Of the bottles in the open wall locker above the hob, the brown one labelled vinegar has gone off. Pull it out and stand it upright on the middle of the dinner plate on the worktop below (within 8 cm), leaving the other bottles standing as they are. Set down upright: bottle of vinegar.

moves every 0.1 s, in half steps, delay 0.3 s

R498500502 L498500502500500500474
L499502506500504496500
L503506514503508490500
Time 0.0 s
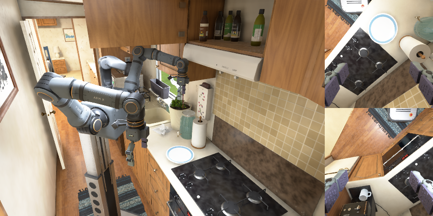C525 R476624408500600500533500594106e397557424 L532624567500600500533500594106e460557604

L504510522505514484500
L507514531510520479500
L511514533512526475500
L515516536515530471500
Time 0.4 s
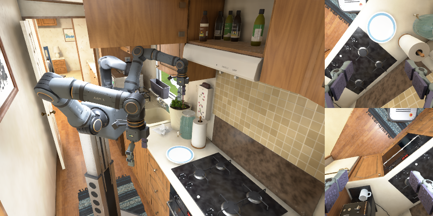C525 R476624407500600500533500594106e397557424 L533625568504600501536498593087e459558605

L517514532515532469500
L519514530517532469500
L524512524519530470500
L526510520521530470500
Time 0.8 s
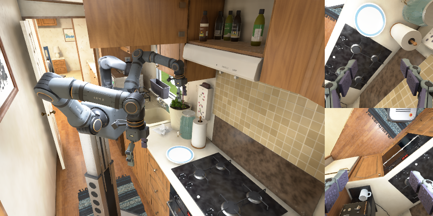C525 R476624407500600500533500594106e397557424 L535627574519598506549485586080e457564614

L529508515523530470500
L529506513523528470500
L529504509525526472500
L532502505525526472500
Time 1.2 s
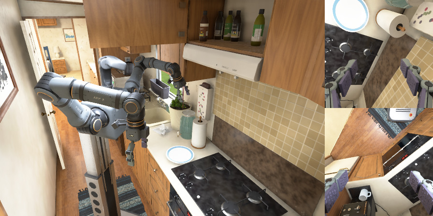C525 R476624408500600500533500594106e397557424 L540629578538592511559467573080e459578626

L530498503527526472500e551606517
L530496497529526471500e561636510
L531494495529524471500e562628498
L529490491531522471500e549604490
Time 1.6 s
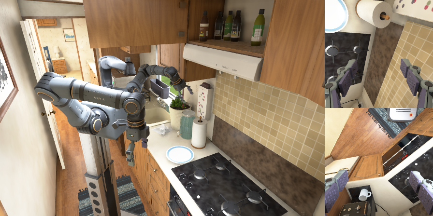C525 R476624408500600500533500594106e397557424 L546630579555582516563447556080e465595633

L527486486531522473500e550610479
L526482480531522471500e558632457
L525478472531522471500e569666430
R498500502 L523474468531522473500e569672400
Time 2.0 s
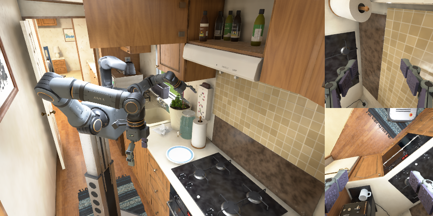C525 R476624408500600500533500594106e397557424 L551628577571568519559428536080e475617634

L517468463532520475500e568672368
L512462461534518475500
L502454460538516477500
L491446463542514482500
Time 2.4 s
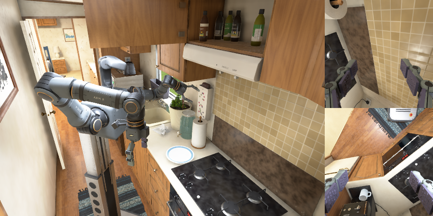C525 R476624408500600500533500594106e397557424 L556624572584552519550414514080e486642624

L477436470545510488500
L464424477547508492500
L449412483547506496500
L437402490546508498500
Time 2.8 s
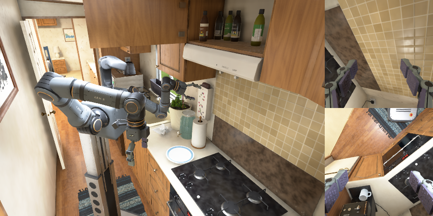C525 R476624408500600500533500594106e397557424 L557616565591537519539409489080e496666593

L428394495544508502500
L428386499544508504500
L436380500542506506500
L446374501542502506500
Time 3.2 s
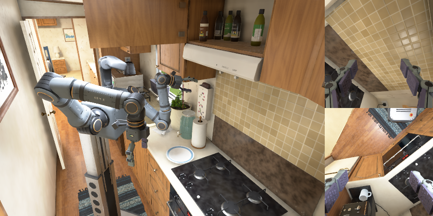C525 R476624407500600500533500594106e397557424 L548600561593529523536414463080e500667552

L460370502541496508500
L471366505541488510500
L483366508539480512500
L493370513537476511500
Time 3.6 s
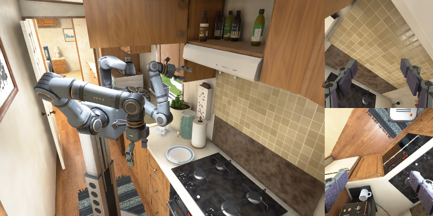C525 R476624407500600500533500594106e397557424 L537580560593527526537428442080e502644525

L500376518535472511500
L508384523533468511500
L516394526531466513500
L524402524529466513500
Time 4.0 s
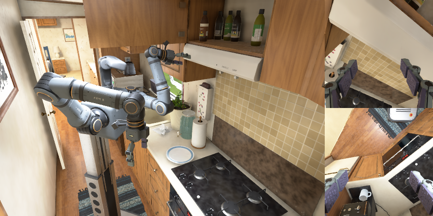C525 R476624407500600500533500594106e397557424 L535557560587526542549446432080e502622520

L532412525529466513500
L540420526531468511500
L548426528531468511500
L554432529531468511500
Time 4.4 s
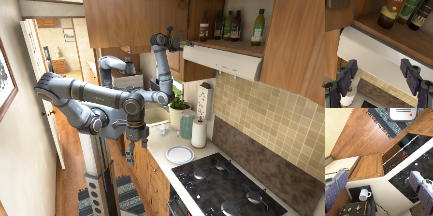C525 R476624407500600500533500594106e397557424 L537539563574524563567464435080e504607524

L557438531533468513500
L559442532533470513500
L557450531531474511500
L550458529527476509500
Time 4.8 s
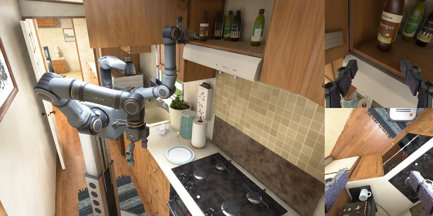C525 R476624407500600500533500594106e397557424 L545526567557517580582481445080e505598529

L540468526522482506500
L528478521518488506500
L519486516512494503500
hold
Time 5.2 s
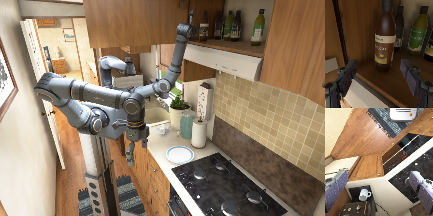C525 R476624407500600500533500594106e397557424 L554517571542505591591496458080e505591535

hold
hold
hold
hold
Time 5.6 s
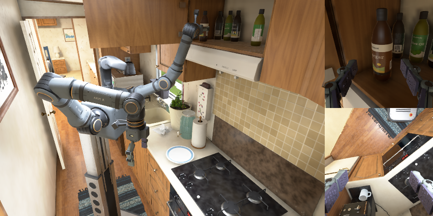C525 R476624407500600500533500594106e397557424 L558515573538500593593500462080e505588537

hold
L495502508
L495502510
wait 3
L508498519
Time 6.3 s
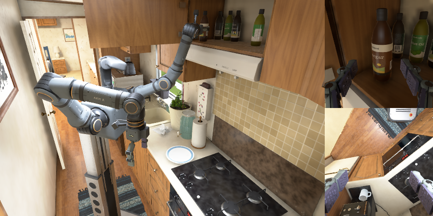C525 R476624407500600500533500594106e397557424 L557515573538500592592500462080e506589537

L519494534
L529492553
L532492565
L530496567
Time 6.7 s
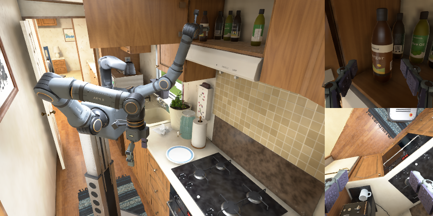C525 R476624407500600500533500594106e397557424 L558515574538500592592500462080e506589538

L523498560
L514500545500500500500
L509500529
L505500516
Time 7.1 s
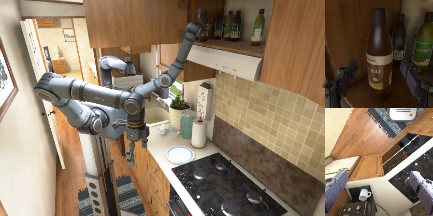C525 R476624408500600500533500594106e397557424 L564513584538500593593500462080e507585544

hold
hold
L497502506500500500463
hold
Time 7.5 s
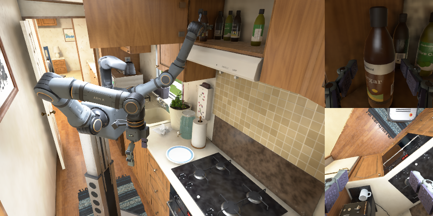C525 R476624407500600500533500594106e397557424 L566513589538500593593500462080e507585547

hold
hold
hold
hold
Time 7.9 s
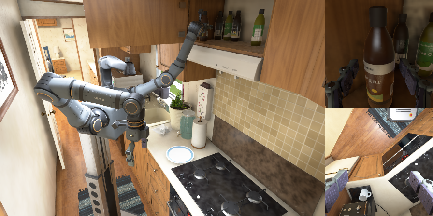C525 R476624407500600500533500594106e397557424 L566513589538500593593500462071e507585547

hold
hold
hold
L498496504500500500490
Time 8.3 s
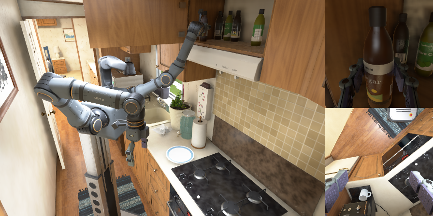C525 R476624407500600500533500594106e397557424 L566513589538500593593500462049e507585547

L498490504
L496484504
L494482503
hold
L493492505
hold
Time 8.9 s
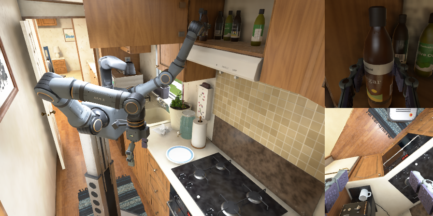C525 R477624407500600500533500594106e397557424 L566512589538500593593500462049e506583547

hold
hold
L498500504
hold
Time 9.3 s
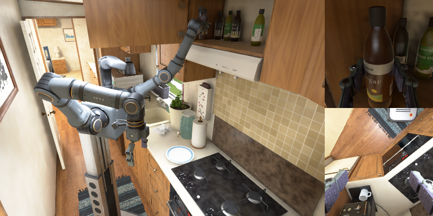C525 R476624407500600500533500594106e397557424 L566510589538500593593500462048e505581548

hold
hold
hold
L481496490500498498500
L462492474500494498500
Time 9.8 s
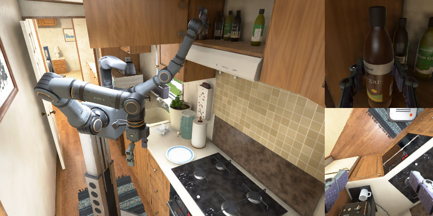C525 R476624407500600500533500594106e397557424 L566510589538500593593500462048e505580548

L436486454500492500500
L417484442500488500500
L402488435500486500500
L394500434500482500500
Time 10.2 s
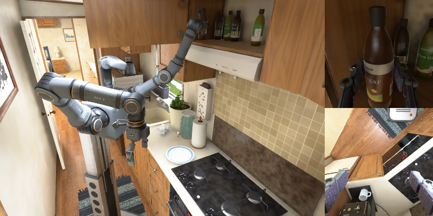C525 R477624408500600500533500594106e397557424 L563510586536500593593500464048e505581546

L393524440500476500500
L398552450500472500500
L411582464498470500500
L424604477498470500500
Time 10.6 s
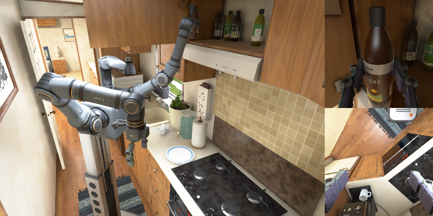C525 R476624407500600500533500594106e397557424 L546508574529499596596500471048e502582538

L437618490498470500500
L446624497498470500500
L455628504498472500500
L463630509498476500500
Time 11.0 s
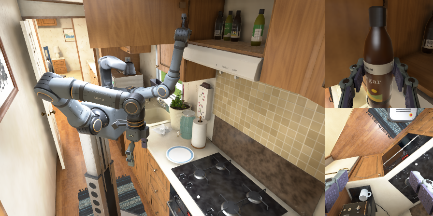C525 R476624407500600500533500594106e397557424 L532522567513499599599500487048e504597528

L473632514498480500500
L480632516498482500500
L490632521498486500500
L498632524498488500500
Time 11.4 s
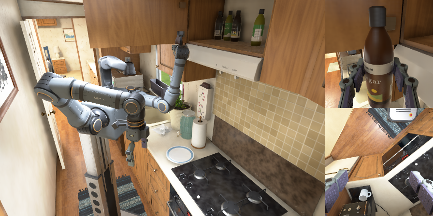C525 R476624407500600500533500594106e397557424 L525544567499499600600500501048e505619523

L508632525
L516630526
L524628526500502500500
L530626527500504500500
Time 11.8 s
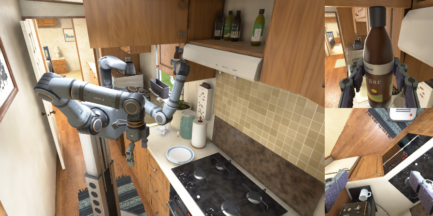C525 R476624407500600500533500594106e397557424 L524567570491500600600500509048e501640522

L535624529498508500500
L539624530498512500500
L541622530498514500500
L542622528498518500500
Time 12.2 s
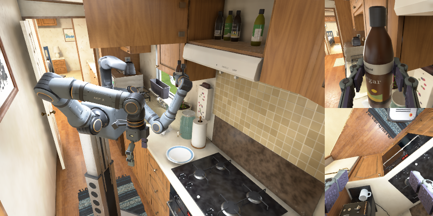C525 R476624407500600500533500594106e397557424 L528589574491499600600500509048e494658526

L542622528498520500500
L540622528498522500500
L538622528498524500500
L534624527498528500500
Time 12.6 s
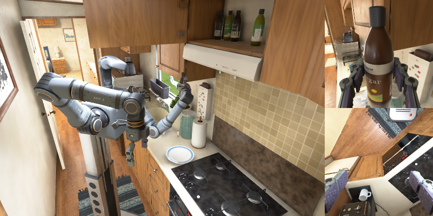C525 R476624407500600500533500594106e397557424 L536610579500499600600500500048e487672534

L532626525500530500500
L526628520500532500500
L521628514500534502500
L515630509498538502500
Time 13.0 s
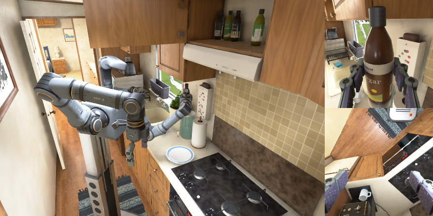C525 R476624407500600500533500594106e397557424 L543632583515500599599500485048e476683543

L508630505498540502500
L500632500498540500500
L493632493498542500500
L487630491498544500500
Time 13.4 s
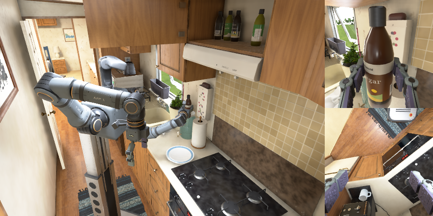C525 R476624407500600500533500594106e397557424 L547654585536500593593500464048e460691553

L483626488500546502500
L481624488500546502500
L477620486500546502500
L475616484500546500500
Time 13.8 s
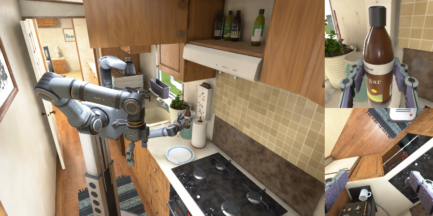C525 R476624407500600500533500594106e397557424 L546677584559500581581500441048e439694561

L473612483500546500500
L471608483500546500500
L469600485500546502500
L469596485500546502500
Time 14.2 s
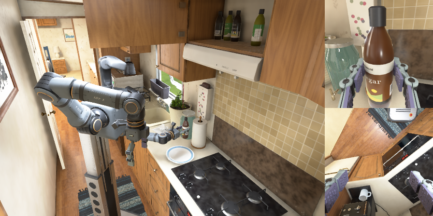C525 R476624408500600500533500594106e397557424 L543698581579499562562500421048e423691571

L469590485500546502500
L469586485500544500500
L471574487500538502500
L477560492500532502500
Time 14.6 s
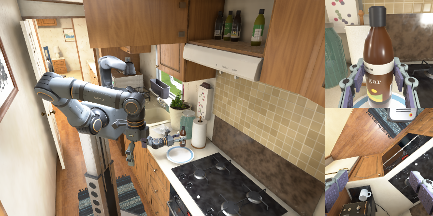C525 R476624408500600500533500594106e397557424 L538716578593500538538500407048e414687581

L482540494498524502500
L488526497498518500500
L492514497
hold
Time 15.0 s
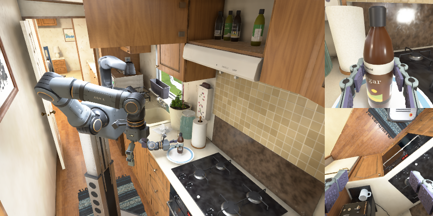C525 R476624408500600500533500594106e397557424 L533728575599500516516500401048e413684589

hold
hold
hold
hold
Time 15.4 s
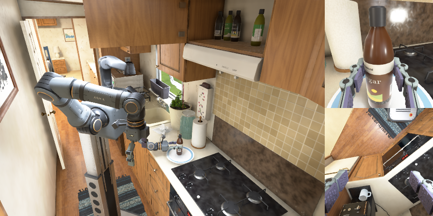C525 R476624408500600500533500594106e397557424 L532731575599501510510500401048e413683591

L500496500
hold
hold
L498498500
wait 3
L498502502
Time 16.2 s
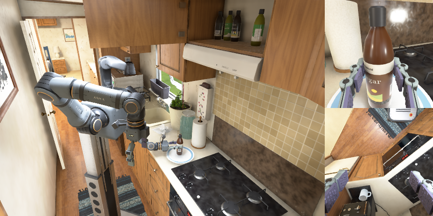C525 R476624408500600500533500594106e397557424 L533730575599500510510500401048e413683591

L498506502
L498510502
L498514502
L498514502
L498514502
L498514502
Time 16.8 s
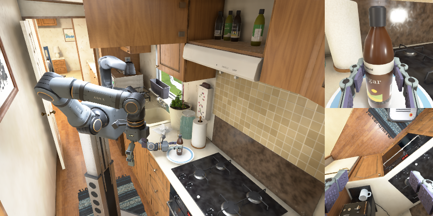C525 R476624408500600500533500594106e397557424 L533731574599500510510500401048e414683590

L498514500
L498500502500500500500
hold
hold
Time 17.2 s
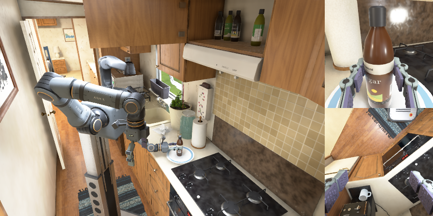C525 R476624408500600500533500594106e397557424 L532733574599500510510500401048e415684590

hold
hold
hold
L500500502500500500532
